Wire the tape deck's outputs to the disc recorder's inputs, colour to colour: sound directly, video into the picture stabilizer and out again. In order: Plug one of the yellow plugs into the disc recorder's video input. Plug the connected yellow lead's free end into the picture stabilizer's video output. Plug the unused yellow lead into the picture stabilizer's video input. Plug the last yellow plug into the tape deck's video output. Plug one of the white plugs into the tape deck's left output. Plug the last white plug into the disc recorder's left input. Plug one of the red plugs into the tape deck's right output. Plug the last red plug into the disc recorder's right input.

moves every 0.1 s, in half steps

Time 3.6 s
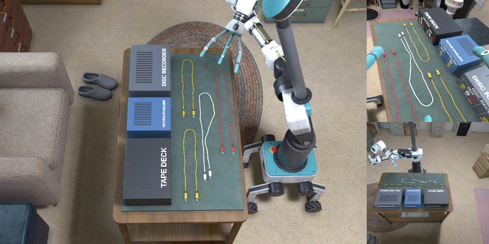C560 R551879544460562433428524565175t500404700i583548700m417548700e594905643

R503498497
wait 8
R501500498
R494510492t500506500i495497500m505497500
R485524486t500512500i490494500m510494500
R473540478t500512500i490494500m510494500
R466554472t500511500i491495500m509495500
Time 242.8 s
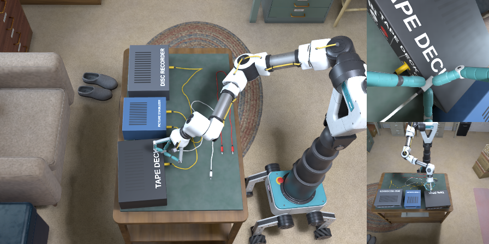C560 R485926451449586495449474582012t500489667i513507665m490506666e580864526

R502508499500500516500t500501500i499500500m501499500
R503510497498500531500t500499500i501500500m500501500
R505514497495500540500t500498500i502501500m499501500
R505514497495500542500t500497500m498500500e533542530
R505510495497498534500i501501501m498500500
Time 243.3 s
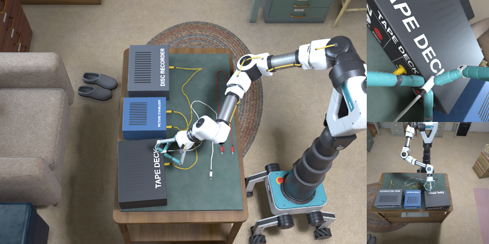C560 R484926451432573494456466583017t500487667i515509664m488507666e584870530

R505506495498498524500t500502501i502502503m501498501
R505504495500498516500t500504501i502501503m503498501
R505502497498500514500m503498501
Rt500500499i498499500m501499499
Rt500502498i495497498m503498498
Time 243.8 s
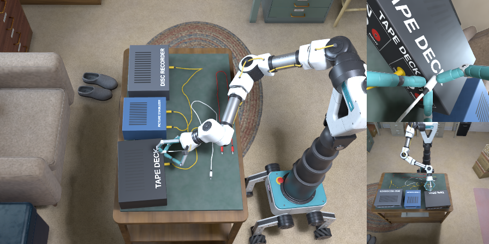C560 R484926450424565493460462583015t500490667i518511667m491505667e587874532

Rm503498498
R503498497t500503499i494496498m503498498
R504488499500500506500t500503499m504498498
R509476498499500510500t500503498i494496498m504498497
R522472502498500516500t500504498m505497497
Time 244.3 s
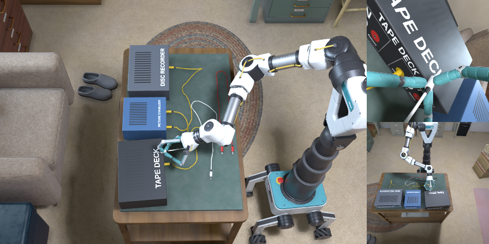C560 R485924450422562493461461583009t500492666i513507665m492505666e588874533

R539474502499500520500t500505497i494497498m506496496
R562494507499500527500t500506498m507495497e540532536
R581520508497500532500i494498499e554546538
R569558506497500534500t500505498i494497498e569566521
R545586504495500532500t500505497i493497497m507495496e585586494
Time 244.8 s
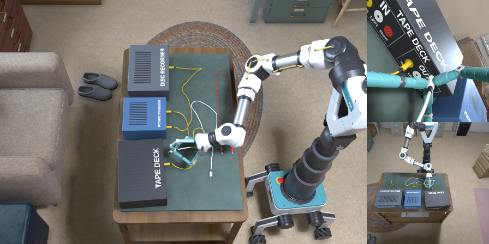C560 R496926452411545492469455584007t500493666i513508667m493504666e596882539

R523590500498500524500t500506496i492496495m508494494e581584476
R511576499499498518500t500504498i494497497m506495496e569568473
R506546500
hold
hold
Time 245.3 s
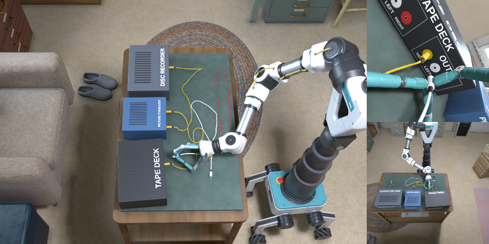C560 R497938452407536491473453584006t500494665i512508666m493504666e608894534

R502500499499500502500
hold
hold
hold
R497498497499504502500e505508489
R490498497498508506500e511514476
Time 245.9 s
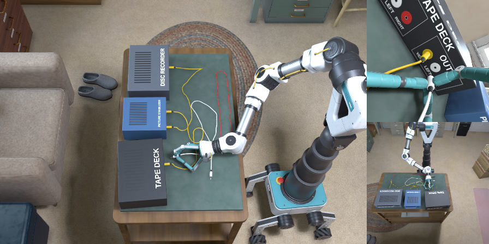C560 R497938452407536491474453584006t500494665i512508666m493504666e609894534

R486498496498510508500e514520464
R484500498499512510500e513518460
R483500495499512510500e507514458
R482502497499512510500
R485502494499512510500
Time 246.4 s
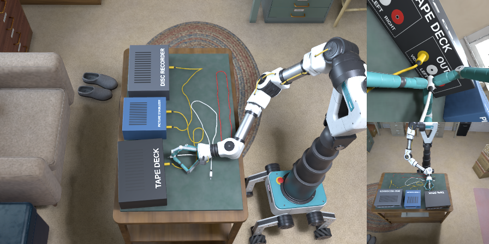C560 R494938452405530498483453586006t500494665i512508666m493504666e611898526

R486500496499510510500
R488498497
R490498497499504504500
R492496498
R494496498
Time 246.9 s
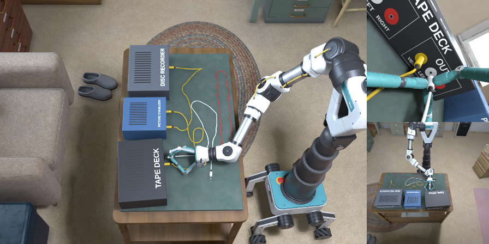C560 R490938452403525503490453588006t500494665i512508666m493504666e610898521

R494496498
R494498498
R494498498i494497496m507495495
R494498498
R497498497
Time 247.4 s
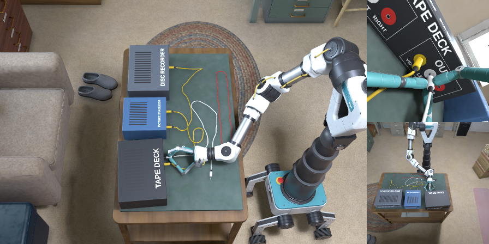C560 R489938452403525503490453588006t500494665i512508666m493504666e610898520

hold
Rt500505497i493495496m508496496
hold
hold
R501500498501498498500
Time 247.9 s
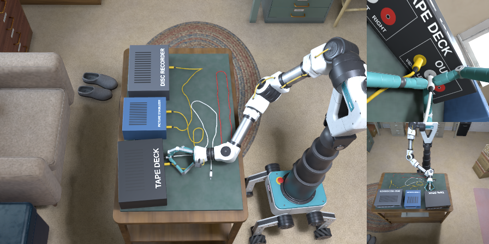C560 R489938452403525503490453588006t500494665i513507666m493504666e609898520

R499504498501496496500e505504504
R498506499502494494500e510506503
R498508499502494494500t500506498i492495496
Rt500507497i490494495m509495495
R500506500501498496500t500507496i489494494m511494494
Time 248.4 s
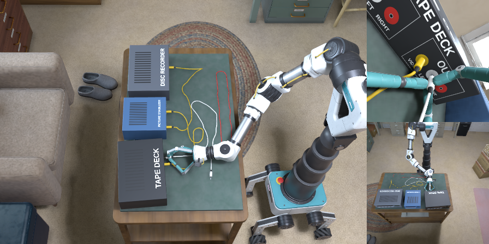C560 R488939451404528500486453587006t500494665i513508666m493504666e611899521

Rt500508495i488493494
hold
hold
hold
hold
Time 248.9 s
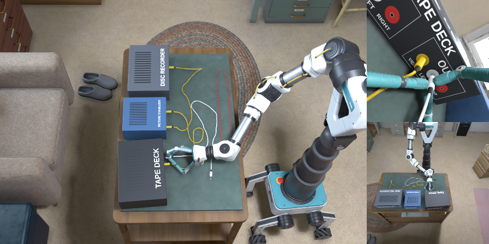C560 R488940451404529499485453587006t500495665i513509666m493504666e611899521

hold
hold
R501504498t500509495i487491493m513493492
R495506496i486491492m513492491
R464506494t500510494m514492491
R438506493
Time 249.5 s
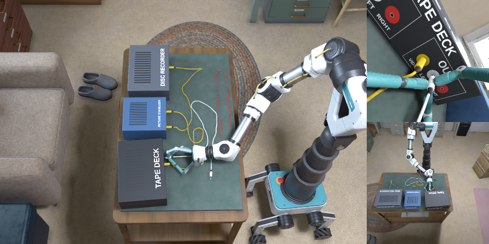C560 R487940451404529499485453587006t500495665i513509665m493503666e610898520

R449504496
R481502501
R510502501
R518502501
R517502498
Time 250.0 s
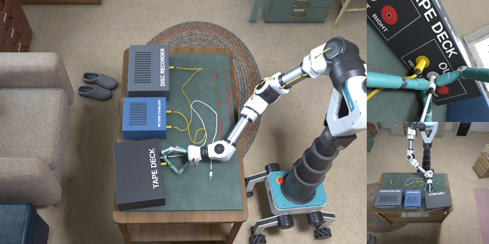C560 R483940451404529499485453587005t500496664i514510666m494502667e608897518

hold
hold
hold
hold
R502504499
R501504498t500508496i486490494m512494492
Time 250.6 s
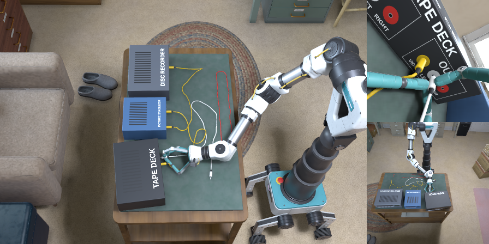C560 R484940451404529499485453587005t500496664i513510665m494502667e609898518

R496504499t500507496
R492504500i487490494
R490504499
R488504499
R490504499
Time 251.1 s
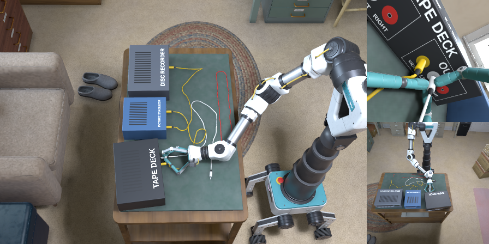C560 R483940451404529499485453587005t500496664i513510665m494502667e608897518

hold
Rm511495493
hold
hold
R492506500t500509495i486489494m513494491
R490508499m514494491
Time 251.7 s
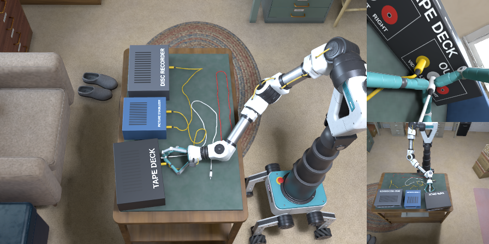C560 R483940451404529499485453587005t500496664i513510664m494502667e608897518

R485508500
R482508499
R482506499
hold
hold
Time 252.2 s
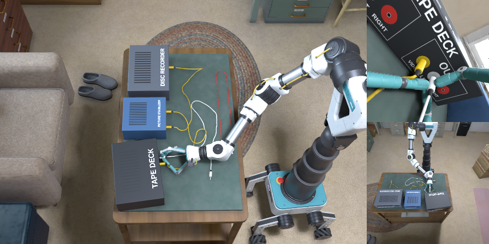C560 R481940451404529499485453587005t500496664i513511664m494502667e607897517

hold
hold
hold
R496506499
hold
hold
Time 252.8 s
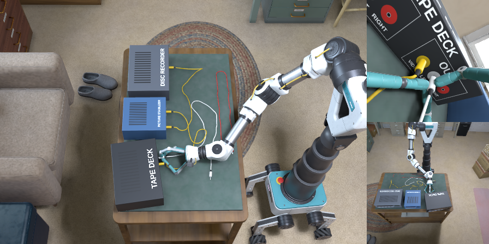C560 R480940451404529499485453587005t500496664i513510665m494502667e607897516

hold
R502500499
R506496500t500504497i489491496m509496493
R506494500t500495501i496495500m499502498
R507494498t500487503i502498502m492506501
Rt500487503i503500502m491507501
